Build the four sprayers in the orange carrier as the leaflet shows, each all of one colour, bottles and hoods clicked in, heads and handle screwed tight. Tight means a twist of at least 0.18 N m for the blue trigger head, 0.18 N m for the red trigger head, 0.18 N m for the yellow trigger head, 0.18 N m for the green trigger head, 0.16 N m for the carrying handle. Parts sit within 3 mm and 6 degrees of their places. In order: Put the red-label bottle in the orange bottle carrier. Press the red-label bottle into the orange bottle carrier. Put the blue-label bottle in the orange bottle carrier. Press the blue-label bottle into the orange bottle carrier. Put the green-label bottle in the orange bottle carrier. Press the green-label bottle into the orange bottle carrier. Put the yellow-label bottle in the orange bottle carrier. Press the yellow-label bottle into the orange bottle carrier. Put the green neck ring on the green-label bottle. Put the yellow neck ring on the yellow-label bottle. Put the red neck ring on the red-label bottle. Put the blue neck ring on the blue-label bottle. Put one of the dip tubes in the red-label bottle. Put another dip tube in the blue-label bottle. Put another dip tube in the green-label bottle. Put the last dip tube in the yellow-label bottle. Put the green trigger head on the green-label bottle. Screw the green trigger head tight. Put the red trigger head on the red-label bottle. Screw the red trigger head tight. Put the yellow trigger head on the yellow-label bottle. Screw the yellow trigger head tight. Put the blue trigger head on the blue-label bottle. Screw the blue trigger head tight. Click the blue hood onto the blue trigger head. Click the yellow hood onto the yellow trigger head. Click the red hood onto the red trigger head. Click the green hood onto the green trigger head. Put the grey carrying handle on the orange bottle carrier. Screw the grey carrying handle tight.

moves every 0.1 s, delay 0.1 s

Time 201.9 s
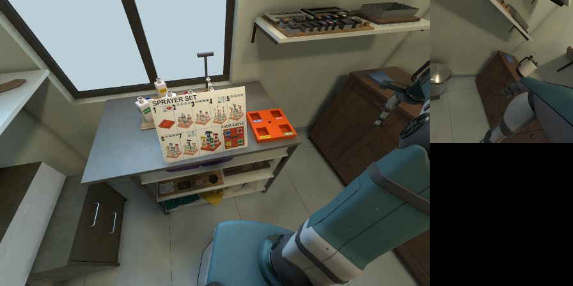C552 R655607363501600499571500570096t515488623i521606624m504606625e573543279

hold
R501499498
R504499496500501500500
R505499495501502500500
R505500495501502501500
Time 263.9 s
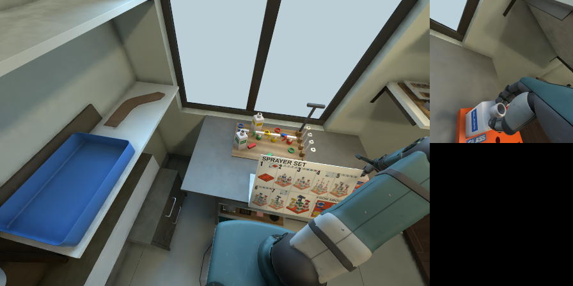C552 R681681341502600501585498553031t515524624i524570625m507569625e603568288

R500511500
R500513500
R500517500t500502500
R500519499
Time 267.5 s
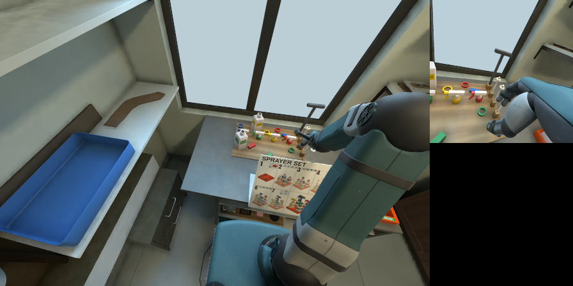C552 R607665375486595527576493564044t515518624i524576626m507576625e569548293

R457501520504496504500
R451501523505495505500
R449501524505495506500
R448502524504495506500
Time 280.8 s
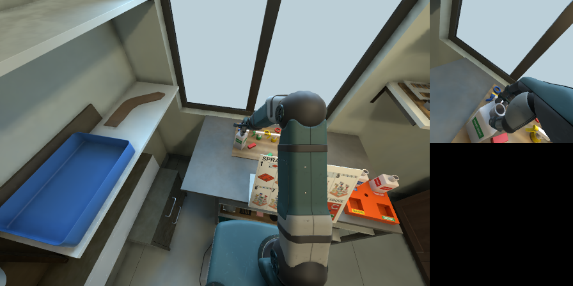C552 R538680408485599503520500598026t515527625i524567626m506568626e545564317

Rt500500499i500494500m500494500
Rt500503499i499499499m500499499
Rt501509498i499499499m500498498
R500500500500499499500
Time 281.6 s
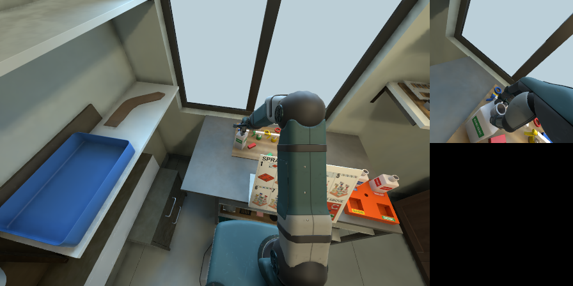C552 R538680408491600501511500599020t515530624i524564625m506565625e544564317

R499500500500491494500t500502500i499500500m500499500
Rt500499500i500502500m500501500
Rt500497500i500504500m500504500
Rt500495500i500506500m500506500
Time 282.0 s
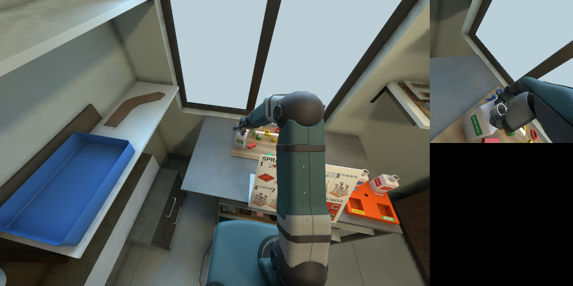C552 R538681408500600500498500600022t515528624i524565625m506565626e544565318

Rt500494500i500506500
Rt500496500
R500500500
hold
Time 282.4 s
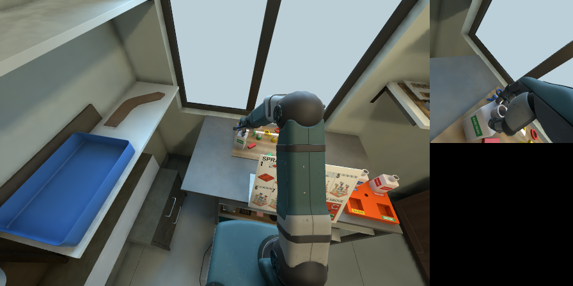C552 R538681408500600500498500600034t515522624i524571625m506571626e544565318

hold
R502499501
R503499501t500506500i500496500m500494500
hold
R501500500500500500500t500506500i500496500m500494500
Rt500505500i500496500m500494500
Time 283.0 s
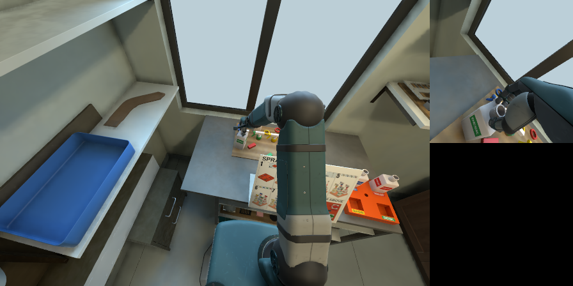C552 R539680408500600500498500600027t515526624i524569625m506567626e544565318

Rt500502500i500496500m500494500
Rt500499500i500496500m500499499
Ri500496500
Ri500496500m500501499
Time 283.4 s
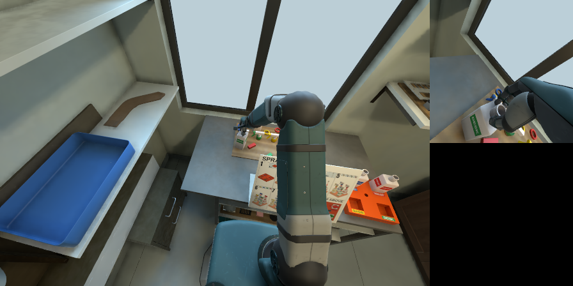C552 R539680408500600500498500600022t515527625i524564625m507563626e544565318

Ri500495500
Rt500503499i499500500m500499500
Rt501509498i499499499m500497499
Rt501512497i499497498m500496498
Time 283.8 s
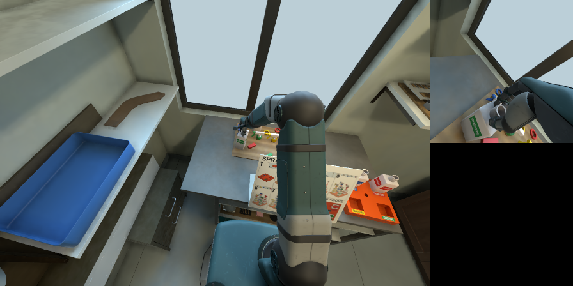C552 R539680408500600500498500600022t515526625i524561626m507564625e544565318

Ri499495498m500495498
Rt500511497i499494498
Ri499495499
hold
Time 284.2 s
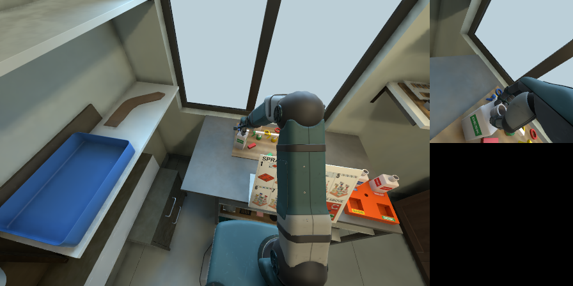C552 R539680408500600500498500600019t515529624i524561625m507564625e544565318

Rm499494498
R501498500
R502489499500501500500
R506479497
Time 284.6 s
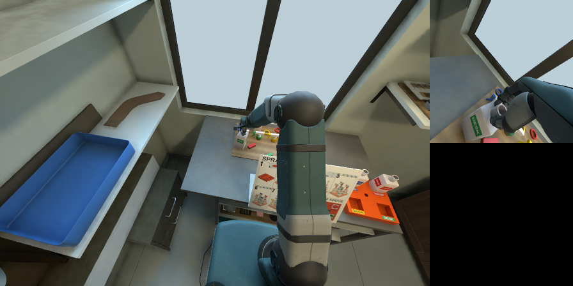C552 R539680408500600500498500600019t515529624i524561625m506564625e544564317

R516473493500503500500
R527471490500505500500
R536469487500507500500t501512497i499494498
R540466485499508500500t501513497i499493498m500493498
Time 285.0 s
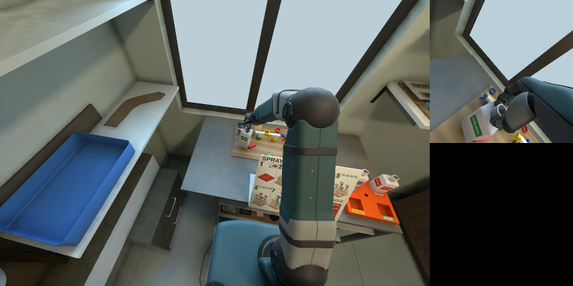C552 R545670406500600501502499600019t515529624i524561625m506564625e546558311

R542465484499508500500t501515496m500492497
R543465484499508500500
R543465484500508500500
R543466483500508500500
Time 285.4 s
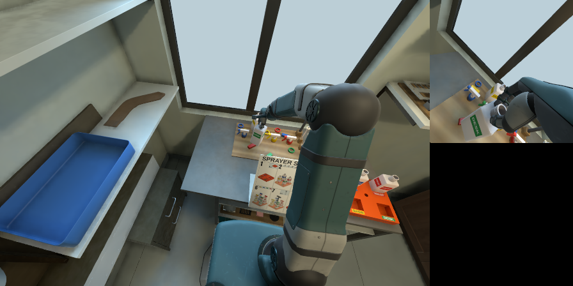C552 R562656399500600500514500599018t515529624i524561625m506563625e552549301

R544467482500509500500
R545469482499509500500
R547472480499509500500
R548474479500510500500
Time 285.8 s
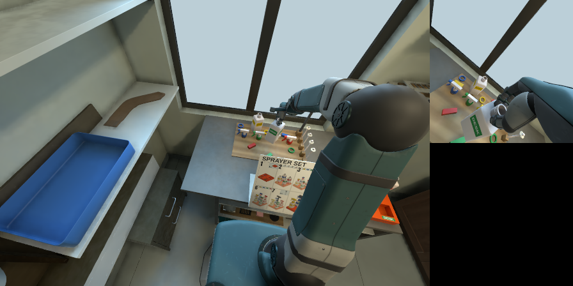C552 R579642392500600500527500596018t515529624i524561625m506563625e555544290

R549478477500510500500
R549481475499510500500
R550485474499511500500
R551489473500511500500
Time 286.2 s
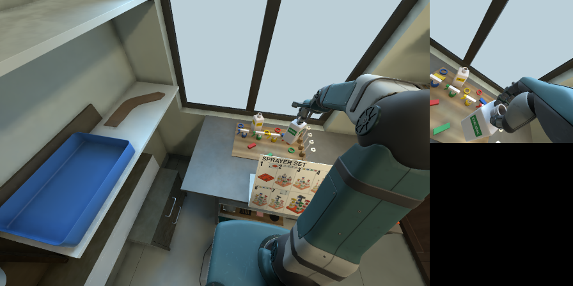C552 R598632383500600500541500591018t515529624i524561625m506563625e558541282

R551492471500511499500
R551495470500511499500
R551498469500511500500
R551499469500511500500
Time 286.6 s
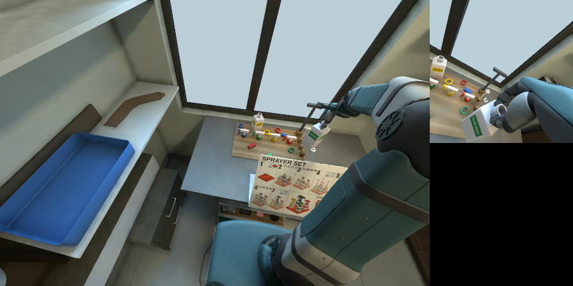C552 R619629371500600500555500583018t515529624i524561625m506563625e562540278

R551500469500511500500
R550500469500511500500
R550500468500511500500
R550500468500511499500
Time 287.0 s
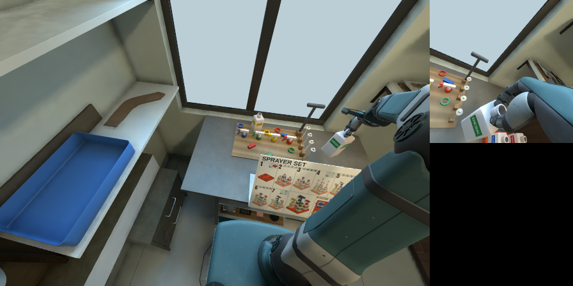C552 R639629359500600500568500573018t515529624i524561625m506563625e567540276

R550500468500510499500
R550501468500510500500
R549503467500510500500
R549505467500510500500
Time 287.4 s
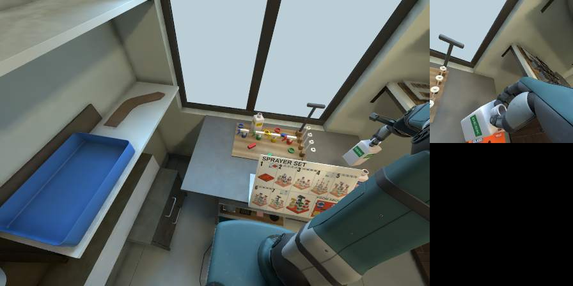C552 R659629347500600500579500562018t515529624i524561625m506563625e574542275

R547509466500509499500
R546513466500509499500
R543518466500509499500
R540523466500509500500
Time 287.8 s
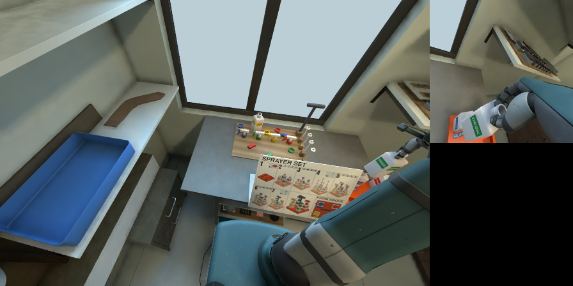C552 R678632333500600500587500550018t515529624i524561625m506563625e584547275

R535529466500508500500
R531534467500507499500
R527539468500506499500
R524542469500506499500
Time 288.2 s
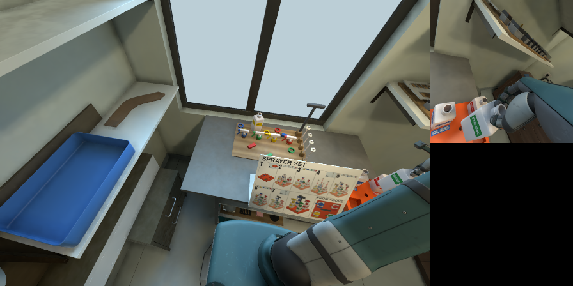C552 R693644320500600500592500539018t515529624i524561625m506563625e595553274

R522542470500506499500
R520540472500505500500
R515534479500504500500
R509526487
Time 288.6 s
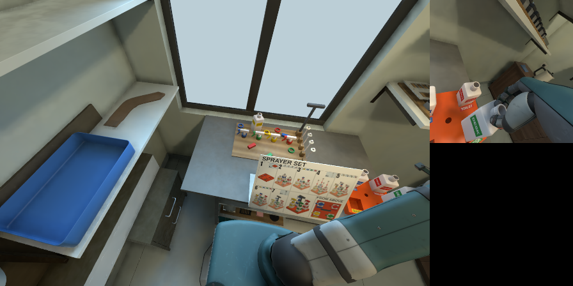C552 R703661308500600500595500531018t515529624i524561625m506563625e605562272

R504514494500501499500
Rt500509498i499495499m500494498
hold
Ri499495498
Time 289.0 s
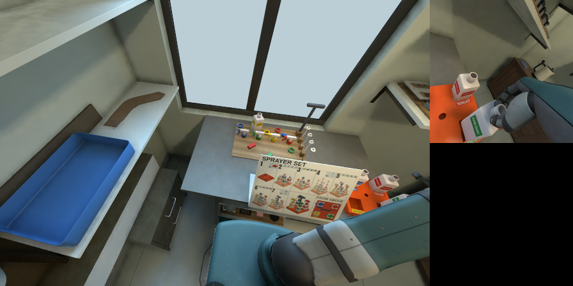C552 R705669304500600500596500529018t515529624i524561625m506563625e609566271

R499500499
R497503498502501497500
R495506497503502494500
R494507496504503493500
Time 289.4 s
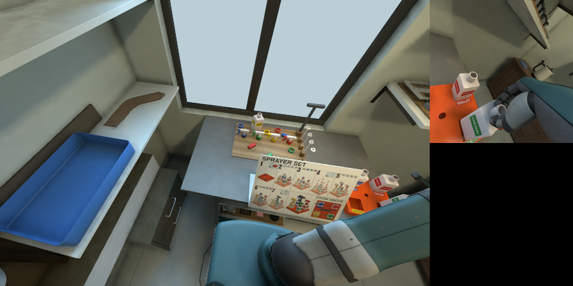C552 R705669304502600501596498528019t515528625i524560625m507563625e609566271

R494507496504503493500
R496507497503502495500
R497507499
R497505499
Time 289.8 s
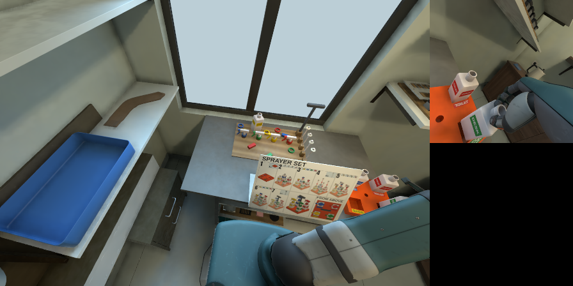C552 R703672303511599506596488525019t515528625i524560625m507563625e608564271

R496503498
R496502498
R498503499
R501505500
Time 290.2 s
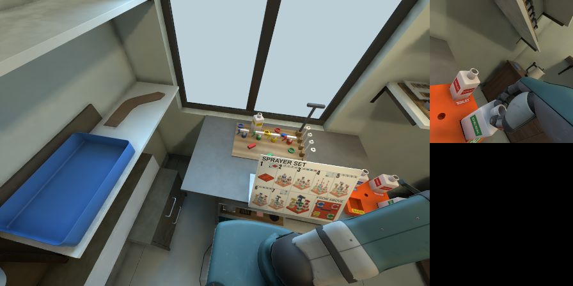C552 R702674302512599506596487524019t515528625i524560625m507563625e608564270

R502507501t501512497
R501507500t501513497m499494498
Rt501515496i499495499
Rt501516495i499494498m500493497
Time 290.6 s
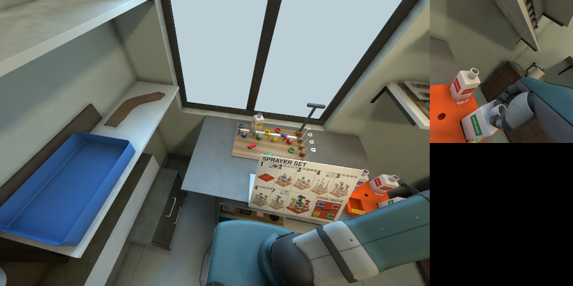C552 R702674302512599506596487524018t515528625i524560625m506562625e609565271

hold
R500505500t500515496
R501499500
R501492500
